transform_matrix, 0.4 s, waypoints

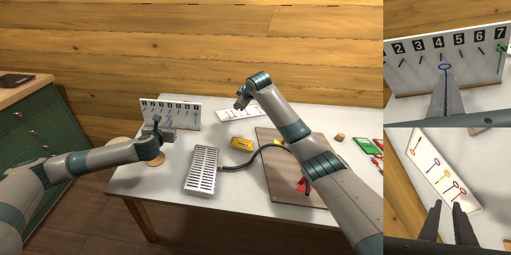R 871 -128 111, 63 8 -77, -69 51 -51, 22. L 714 198 89, 94 -2 -34, -2 -100 0, 1. Base. Camera 140 12 573, 75 10 -66, 14 -99 0
right matrix: -0.352 -0.692 0.631 0.871 -0.857 0.510 0.081 -0.128 -0.377 -0.512 -0.772 0.111; gripper: 0.022
left matrix: 0.341 -0.019 0.940 0.714 -0.003 -1.000 -0.019 0.198 0.940 0.004 -0.341 0.089; gripper: 0.001
base: 0.000 0.000 0.000

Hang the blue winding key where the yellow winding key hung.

right matrix: 0.086 -0.721 0.687 0.808 -0.991 -0.135 -0.017 -0.096 0.104 -0.680 -0.726 0.129
left matrix: 0.340 -0.019 0.940 0.720 -0.003 -1.000 -0.019 0.161 0.940 0.003 -0.340 0.090; gripper: 0.000
